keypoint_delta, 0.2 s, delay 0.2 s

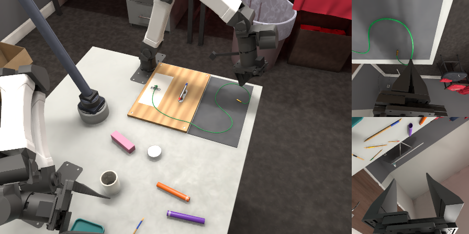R -171 644 241, 98 15 -9, 14 -35 93, 75. L 235 722 756, 25 94 -22, 61 2 79, 0. Camera 1573, 0 77 64, 100 0 0

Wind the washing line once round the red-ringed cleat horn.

L499500500501500501501500501
